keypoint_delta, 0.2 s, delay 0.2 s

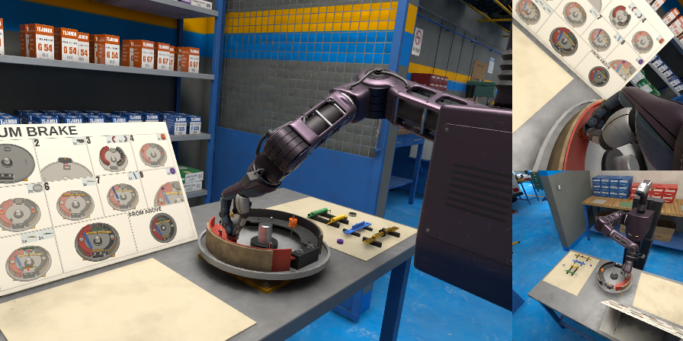R -20 285 739, -1 100 1, -73 -1 68, 2, tips 13 33 103, 19 46 105, 5 49 104, -8 34 56, -18 33 50. Base. Camera 378, 2 22 98, 100 -8 0

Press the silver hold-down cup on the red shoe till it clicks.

R500503500515501489492501511t499490503i502509502m501503502r500500500l500500500 B500500500
